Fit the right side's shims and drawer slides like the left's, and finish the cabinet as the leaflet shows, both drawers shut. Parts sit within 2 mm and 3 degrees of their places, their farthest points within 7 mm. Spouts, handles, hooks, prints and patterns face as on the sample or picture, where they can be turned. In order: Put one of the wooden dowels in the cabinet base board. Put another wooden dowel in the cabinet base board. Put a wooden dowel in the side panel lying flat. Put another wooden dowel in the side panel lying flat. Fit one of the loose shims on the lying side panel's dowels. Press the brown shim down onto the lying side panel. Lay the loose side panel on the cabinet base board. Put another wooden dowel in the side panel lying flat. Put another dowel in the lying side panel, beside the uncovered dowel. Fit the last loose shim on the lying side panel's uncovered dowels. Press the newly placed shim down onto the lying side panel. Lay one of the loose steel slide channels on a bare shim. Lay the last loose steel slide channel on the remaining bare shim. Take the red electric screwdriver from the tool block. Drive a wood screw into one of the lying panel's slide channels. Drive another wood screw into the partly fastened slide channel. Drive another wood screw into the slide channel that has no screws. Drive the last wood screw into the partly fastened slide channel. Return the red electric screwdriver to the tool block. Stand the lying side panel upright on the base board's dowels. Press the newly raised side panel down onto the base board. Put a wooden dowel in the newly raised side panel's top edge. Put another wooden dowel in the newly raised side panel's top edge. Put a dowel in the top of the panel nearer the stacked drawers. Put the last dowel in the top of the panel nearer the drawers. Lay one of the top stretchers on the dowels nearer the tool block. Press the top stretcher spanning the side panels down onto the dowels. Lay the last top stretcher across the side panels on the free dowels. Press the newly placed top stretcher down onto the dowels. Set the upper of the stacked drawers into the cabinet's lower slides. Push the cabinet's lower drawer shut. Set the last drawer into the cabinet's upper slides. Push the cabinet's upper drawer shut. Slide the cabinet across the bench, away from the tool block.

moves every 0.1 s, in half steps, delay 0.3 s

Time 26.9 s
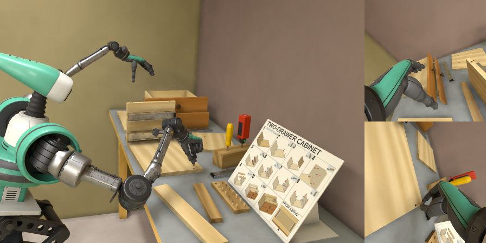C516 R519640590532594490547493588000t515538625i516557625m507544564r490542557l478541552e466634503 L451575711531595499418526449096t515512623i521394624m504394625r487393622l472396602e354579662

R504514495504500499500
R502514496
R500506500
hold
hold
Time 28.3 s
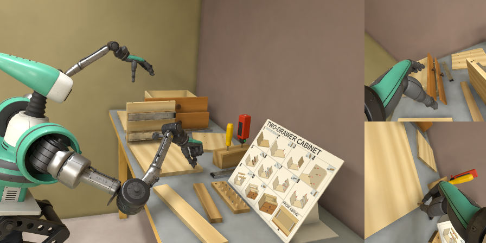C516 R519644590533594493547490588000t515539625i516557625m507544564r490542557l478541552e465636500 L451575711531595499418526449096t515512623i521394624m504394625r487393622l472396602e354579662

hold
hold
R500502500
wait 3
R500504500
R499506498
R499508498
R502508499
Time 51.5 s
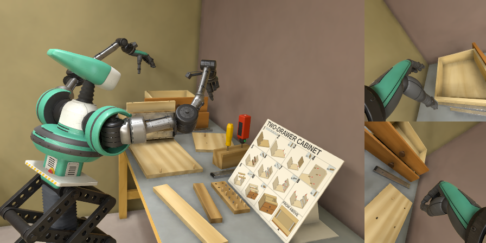C516 R544591677532594508498492600000t515540624i517552625m506544571r490541563l479540557e509596587 L450575780531595505429526434096t515512623i521394624m504394625r487393622l472396602e364579713

R530498393498522501500
R531498394498522501500
R531500394498520501500e495506424
R531498394499520498500e490502420
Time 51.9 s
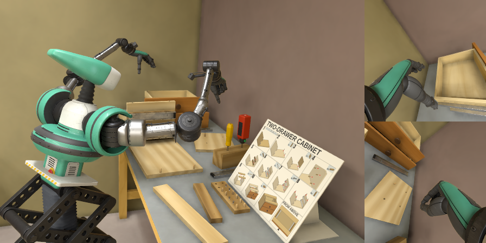C516 R550591655533594504513491599000t515540624i517552625m506544571r490541563l479540557e511600570 L450576780531595505429526434096t515512623i521394624m504394625r487393622l472396602e364579713

R531498394497520500500
R531498394498518501500
R531498394498516501500
R531500394500514500500
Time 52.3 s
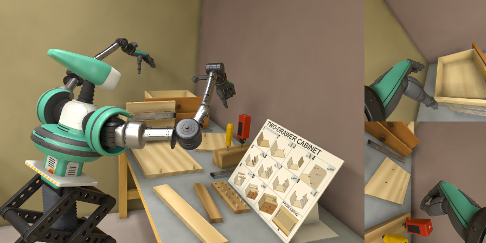C516 R557591633533594498528492596000t515540624i517552625m506544571r490541563l479540557e509601553 L450576780531595505429526434096t515512623i521394624m504394625r487393622l472396602e364579713

R531498394500512500500
R530498393498510501500
R530498393498508501500
R531500394499506498500
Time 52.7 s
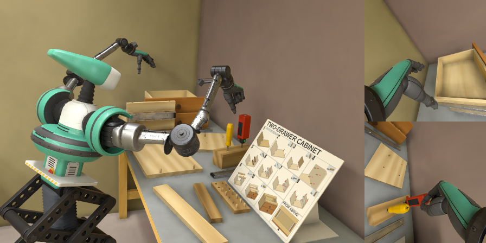C516 R563591611533594495537492592000t515540624i517552625m506544571r490541563l479540557e505602540 L450575780531595505429526434096t515512623i521394624m504394625r487393622l472396602e364579713

R531500394499506498500
R532498392
R532500392498504501500
R531500394
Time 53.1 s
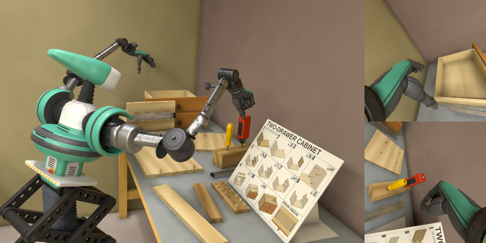C516 R569591589533594493542492590000t515540624i517552625m506544571r490541563l479540557e499602530 L450575780531595505429526434096t515512623i521394624m504394625r487393622l472396602e364579713

R531500394500504500500
R530498393
R530498393498504501500
R531498397
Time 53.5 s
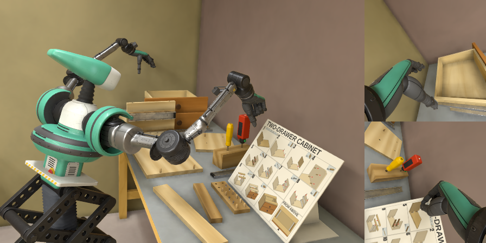C516 R575591567532594493544492590000t515540624i517552625m506544571r490541563l479540557e495602525 L450575780531595505429526434096t515512623i521394624m504394625r487393622l472396602e364579713

R530500403497504500500
R523500418
R518498437
R511498464
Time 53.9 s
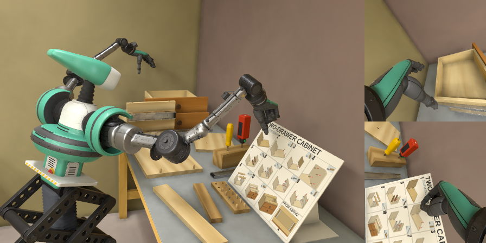C516 R582591543531595492546492589000t515540624i517552625m506544571r490541563l479540557e496601526 L450575780531595505429526434096t515512623i521394624m504394625r487393622l472396602e364579713

R503498488
hold
R500498500500502500500
hold
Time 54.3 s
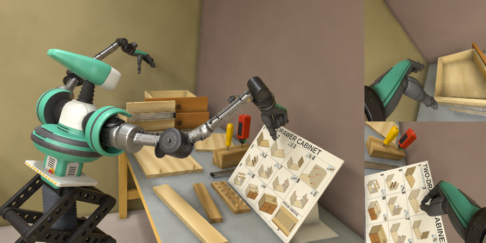C516 R583591537532594491546493589000t515540624i517552625m506544571r490541563l479540557e498600529 L450575780531595505429526434096t515512623i521394624m504394625r487393622l472396602e364579713

R500498500
hold
B497506500
B491516499
B484528499
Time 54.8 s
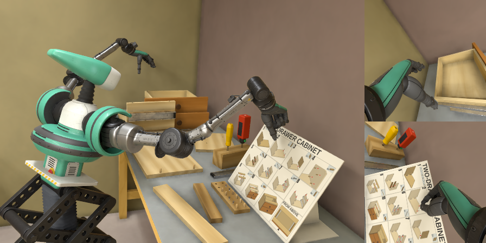C516 R584591537531595491547492588000t515540624i517552625m506544571r490541563l479540557e498600529 L450575780531595505429526434096t515512623i521394624m504394625r487393622l472396602e364579713

B479537499
B475544499
B474547498
B474546498
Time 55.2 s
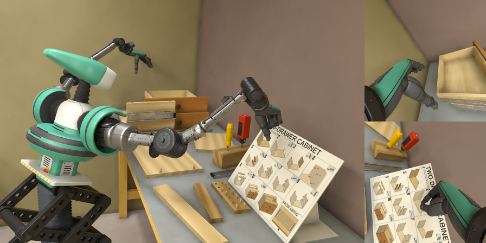C516 R573592539531595491547493588000t515540624i517552625m506544571r490541563l479540557e487600532 L440575782530595505429526434096t515512623i521394624m504394625r487393622l472396602e354579715

B477541498
R502502499 B481534498
B486525499
B492514500
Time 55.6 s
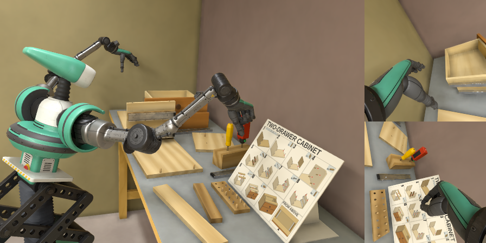C516 R551591543532594491547492588000t515540624i517552625m506544571r490541563l479540557e466600536 L419576787531595504429526435096t515512623i521394624m504394625r487393622l472396602e333579721

hold
hold
hold
hold
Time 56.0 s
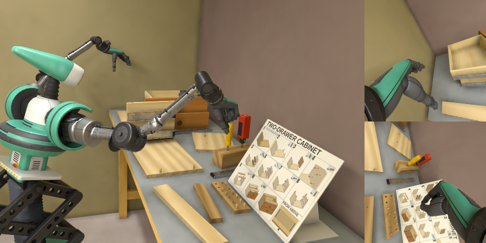C516 R542590545532594491547492588000t515540624i517552625m506544571r490541563l479540557e458600538 L411575789531595504429526435096t515512623i521394624m504394625r487393622l472396602e325579723

hold
R497518500
R500546500t501499500i500501500m500500501r500500501 L502500499
R500570497t500495500i499507500m500500503r500500502l500500501
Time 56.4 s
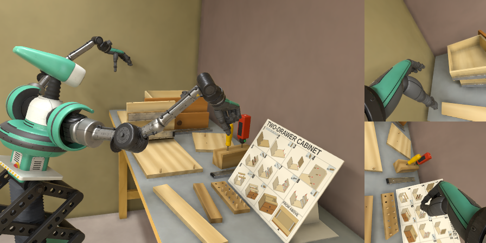C516 R543591545532594491547492588000t515540624i517552625m506544571r490541563l479540557e458600538 L412575789531595505429526435096t515512623i521394624m504394625r487393622l472396602e326579723

R499580498t500492500i499510500l500500502
R496590501i499509500r500500502
R496596501m500500501l500499501e449504455
R497598500
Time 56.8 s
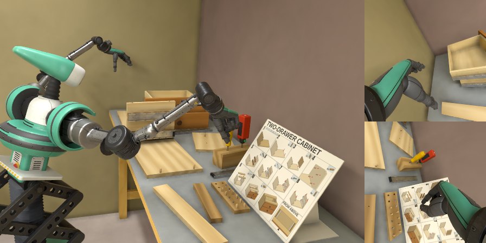C516 R544603544531594490548493588000t515535624i516557625m506544573r490541565l479540558e449601527 L412576788531595505429526435096t515512623i521394624m504394625r487393622l472396602e326579723

R497598500
R497594500
R496588498
R497572500
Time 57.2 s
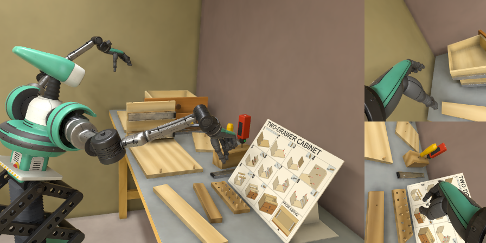C516 R543626545531595491548493587007t515531624i516562625m506544574r490541566l478539560e441602520 L412576789531595504429526435096t515512623i521394624m504394625r487393622l472396602e326579723

R499556498
R500532500
hold
hold
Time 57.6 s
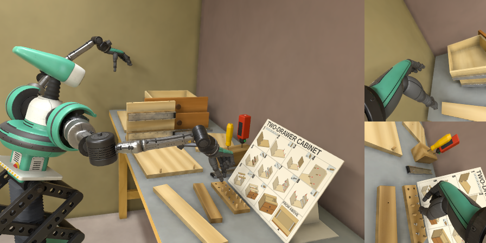C516 R543639545531595491548492587007t515531624i516562625m506544574r490541566l478539560e437603517 L412575788531595505429526435096t515512623i521394624m504394625r487393622l472396602e326579723

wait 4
R501498502
hold
R500500500
hold
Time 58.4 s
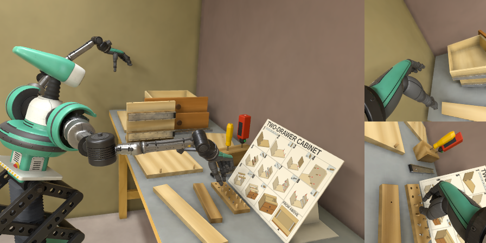C516 R543640545531595491548492587007t515531624i516562625m506544574r490541566l478539560e437603517 L412576789531595505429526435096t515512623i521394624m504394625r487393622l472396602e326579723

hold
R500510497
R500522497
R502528496
R500524497
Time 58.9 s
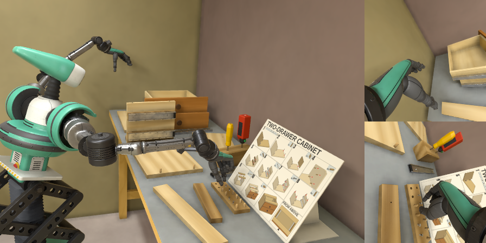C516 R543641545531595491548492587007t515531624i516562625m506544574r490541566l478539560e437603517 L412576789531595505429526435096t515512623i521394624m504394625r487393622l472396602e326579723

R499520498
R499514498
R499508498499498498500
hold
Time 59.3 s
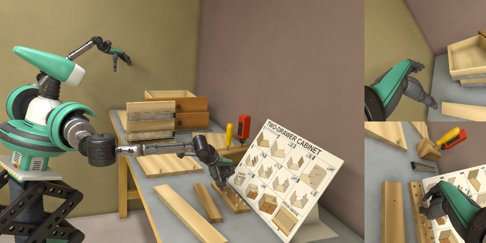C516 R543647544531595491548492587007t515531624i516562625m506544574r490541566l478539560e437604517 L412576789531595505429526435096t515512623i521394624m504394625r487393622l472396602e326579723

hold
hold
hold
hold
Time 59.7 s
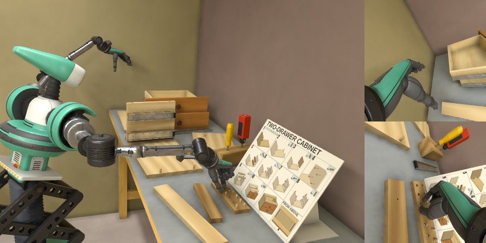C516 R543648544532594491547492588007t515531624i516562625m506544574r490541566l478539560e437604517 L412575789531595505429526435096t515512623i521394624m504394625r487393622l472396602e326579723

hold
hold
hold
R501498502503502500500
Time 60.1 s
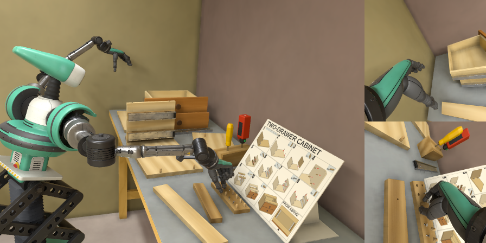C516 R543648544532594491547492588007t515531624i516562625m506544574r490541566l478539560e437604517 L412576789531595505429526435096t515512623i521394624m504394625r487393622l472396602e326579723

hold
hold
hold
Rt500506500i500496500
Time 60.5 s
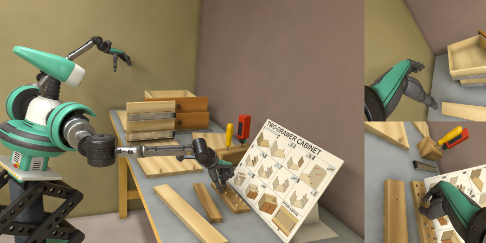C516 R543648544532595492548491587007t515531624i516562625m506544574r490541566l478539560e437604517 L412576789531595505429526435096t515512623i521394624m504394625r487393622l472396602e326579723

hold
Ri500495500
Rt500505500i501495500
Rt500505500i501495500
Rt500503499i500497499
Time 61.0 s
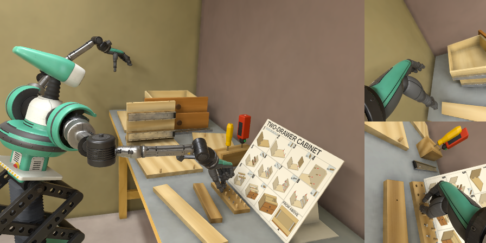C516 R543648544532595492548491587000t515537625i516558626m506544574r490541566l478539560e437604517 L412576789531595505429526435096t515512623i521394624m504394625r487393622l472396602e326579723

R500500500t501507497i501493497m500500497r500500497l500501498
Rl501500497
Rt501509497i501492497m500500497r500500497l501501497
Ri501492498m500500497r500500497l501501498
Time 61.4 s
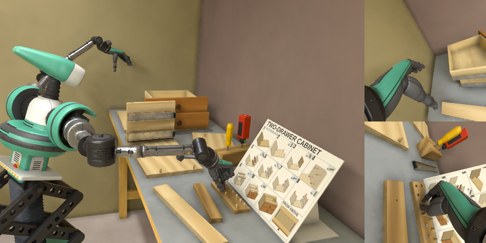C516 R543647544532594492548491587000t515538625i516556626m506544574r490541565l478539559e437604517 L412576789531595505429526435096t515512623i521394624m504394625r487393622l472396602e326579723

Rm500500497r500500497l500500498
Rm500500497r500500497l500500498
hold
Rm500500497r500501498l500501498
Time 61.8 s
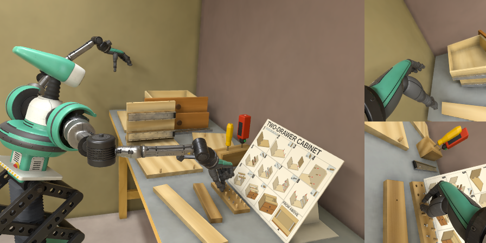C516 R543647544532594492548491587000t515538624i516556626m506544569r490541561l479540555e437604517 L412576789531595505429526435096t515512623i521394624m504394625r487393622l472396602e326579723

hold
hold
Rm500500498r500501498l500501499
hold
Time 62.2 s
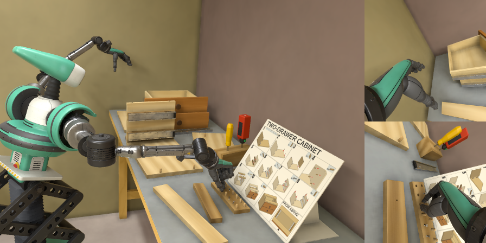C516 R543647544532594492548491587000t515538624i516556626m506544566r490541559l478541553e437604517 L412576789531595505429526435096t515512623i521394624m504394625r487393622l472396602e326579723

R500496500
R500488500
R500478500
R500470500
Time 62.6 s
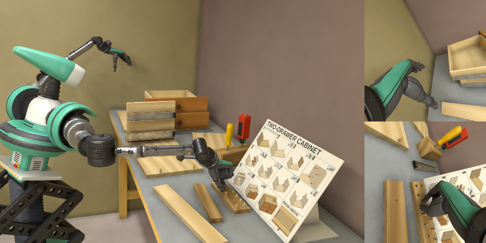C516 R543647544532595492548491587000t515538624i516556626m506544564r490542557l478542552e437604517 L412576789531595505429526435096t515512623i521394624m504394625r487393622l472396602e326579723

R498462504
R494454512
R484458535500496500500
R469472566500494500500
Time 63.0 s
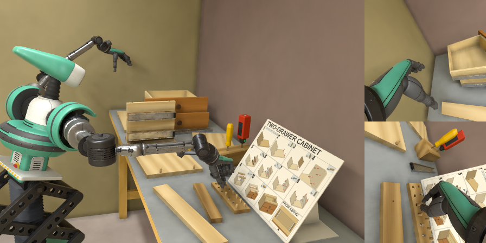C516 R543642544532594492548491587000t515538624i516556626m506544564r490542557l478542552e437603517 L412575788531595505429526435096t515512623i521394624m504394625r487393622l472396602e326579723

R459486588500494500500e486500491
R453494600500494500500
R451496601500494500500t502508498
R449498603500494500500
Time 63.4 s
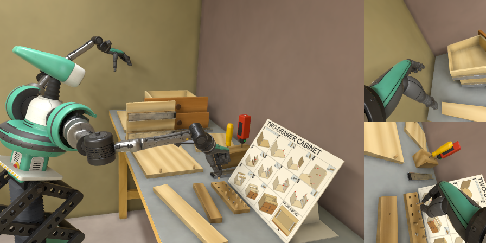C516 R538636556532594492545492589000t515538624i516556626m506544564r490542557l478542552e435602516 L412575789531595505429526435096t515512623i521394624m504394625r487393622l472396602e326579723

R452500603501492502500
R454498606503492500500
R460500607502492499500
R468498608500494500500
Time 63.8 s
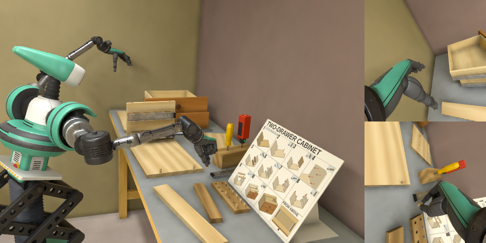C516 R528635578532594493541492591000t515538625i516556626m506544564r490542557l478542552e435601516 L412576789531595505429526435096t515512623i521394624m504394625r487393622l472396602e326579723

R478500611500494500500
R489498613503492500500
R499500613503492500500
R511498612500494500500
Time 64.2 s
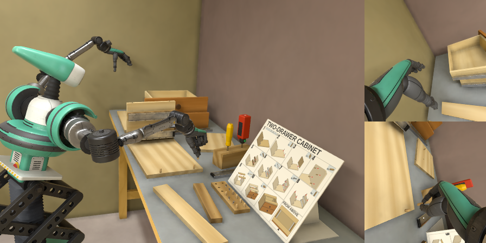C516 R522635603533594495537492593000t515538625i516556626m506544564r490542557l478542552e442601521 L412575789531595505429526435096t515512623i521394624m504394625r487393622l472396602e326579723

R520500610500494500500
R527498610502494499500
R533500608502494499500
R534498609500494497500e553518601
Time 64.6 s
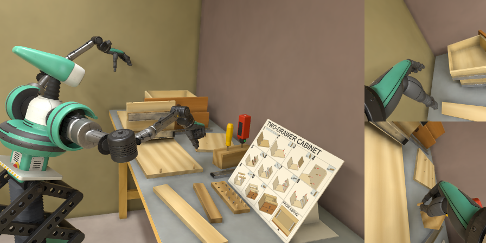C516 R524635623532595496533492594000t515538625i516556626m506544564r490542557l478542552e456606535 L412575788531595505429526435096t515512623i521394624m504394625r487393622l472396602e326579723

R536498608499494498500e543510605
R534498606500494497500
R533500605502494499500
R533500600500494497500
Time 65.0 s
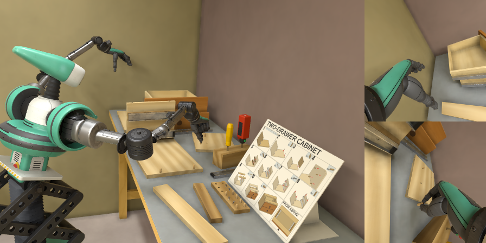C516 R531634646533595498528493596000t515538625i516556626m506544564r490542557l478542552e467610555 L412576789530595505429526435096t515512623i521394624m504394625r487393622l472396602e326579723

R527504582499494498500
R519516556
R510524527
R506528508
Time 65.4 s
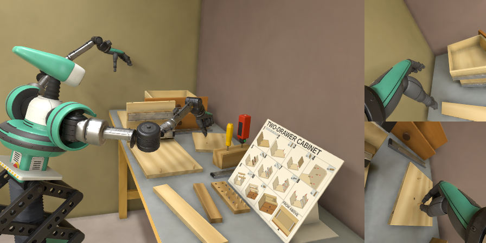C516 R538635668532595499524493597000t515538625i516556626m506544564r490542557l478542552e471611578 L412576789531595505429526435096t515512623i521394624m504394625r487393622l472396602e326579723

R503524500
hold
hold
R499498498
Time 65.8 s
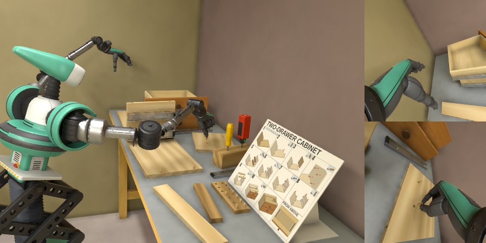C516 R539640670533594499524493597000t515538625i516556626m506544564r490542557l478542552e471613582 L412575788531595505429526435096t515512623i521394624m504394625r487393622l472396602e326579723

hold
R500502497502500499500
R504510495504500499500
R502514493506500501500
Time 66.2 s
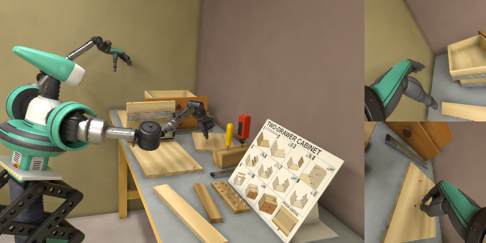C516 R539640670533594499524493597000t515538625i516556626m506544564r490542557l478542552e471613581 L412576789531595505429526435096t515512623i521394624m504394625r487393622l472396602e326579723

R501512494
hold
R500500500
hold
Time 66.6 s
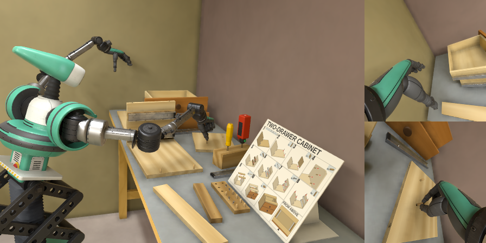C516 R540643670533594502524490597000t515538625i516556626m506544564r490542557l478542552e471614579 L412576789531595505429526435096t515512623i521394624m504394625r487393622l472396602e326579723

hold
R500502500
R500506500498500501500
R500506500
R500504500
hold
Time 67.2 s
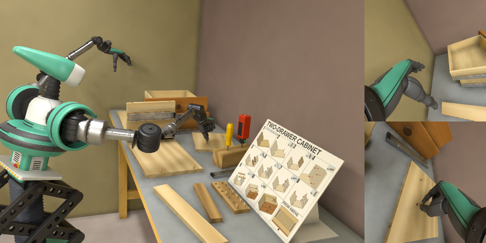C516 R540643670533594501524490597000t515538625i516556626m506544564r490542557l478542552e471615580 L412576789531595505429526435096t515512623i521394624m504394625r487393622l472396602e326579723

hold
R500496500
R500490500
R500486500
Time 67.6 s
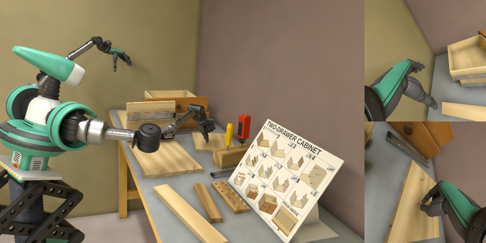C516 R540644670533594501524491597000t515538625i516556626m506544564r490542557l478542552e471615580 L412575789531595505429526435096t515512623i521394624m504394625r487393622l472396602e326579723

R500486500
hold
hold
hold
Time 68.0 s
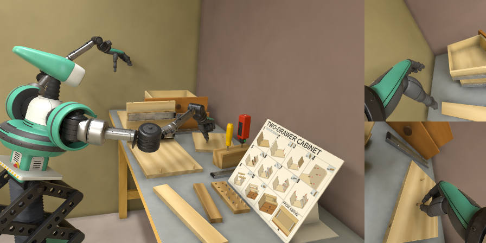C516 R540642670533595501524491597000t515538625i516556626m506544564r490542557l478542552e471614580 L412576789531595504429526435096t515512623i521394624m504394625r487393622l472396602e326579723

R502500499504500499500
R500502497509500498500
R500506497
R500506497e500498493
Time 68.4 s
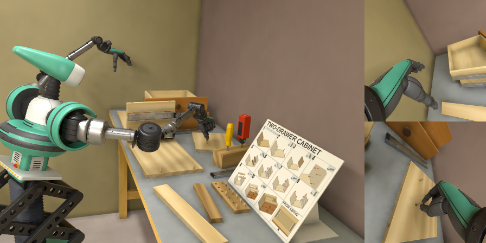C516 R540642670533594503524489597000t515538625i516556626m506544564r490542557l478542552e471614580 L412576789531595504429526435096t515512623i521394624m504394625r487393622l472396602e326579723

R500504500e500494497
R500500500
hold
hold
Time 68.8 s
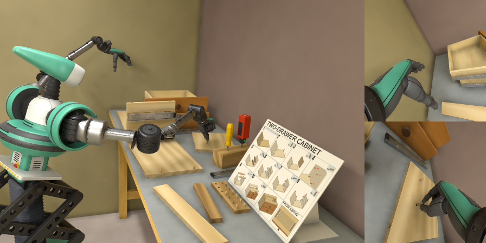C516 R540643670533594505524487596000t515538625i516556626m506544564r490542557l478542552e471614578 L412575789531595505429526435096t515512623i521394624m504394625r487393622l472396602e326579723

R500500500
R500502500503500500500
R500504500
R500504500
Rt500507498i501491497
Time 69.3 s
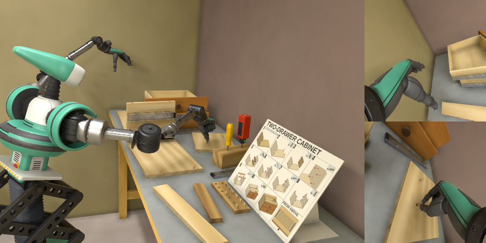C516 R540643670533594505524487596000t515538625i516556626m506544564r490542557l478542552e471614578 L412576789531595505429526435096t515512623i521394624m504394625r487393622l472396602e326579723

R499502498
hold
hold
hold
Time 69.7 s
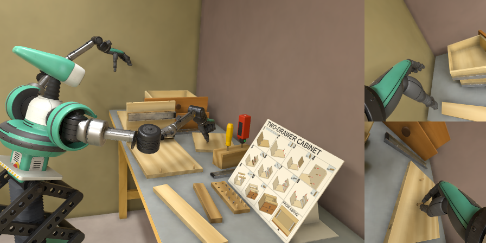C516 R540644670533594506524486596000t515538625i516556626m506544564r490542557l478542552e471615578 L412576789531595505429526435096t515512623i521394624m504394625r487393622l472396602e326579723

R500500500
hold
hold
hold
R500500500
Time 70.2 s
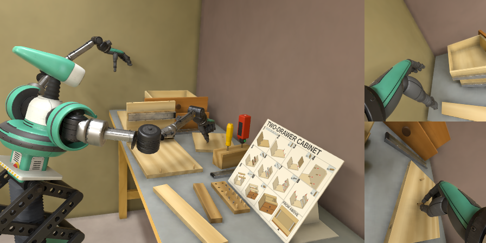C516 R540644670533594506524486596000t515538625i516556626m506544564r490542557l478542552e471615578 L412576789531595505429526435096t515512623i521394624m504394625r487393622l472396602e326579723

R500502500
hold
hold
hold
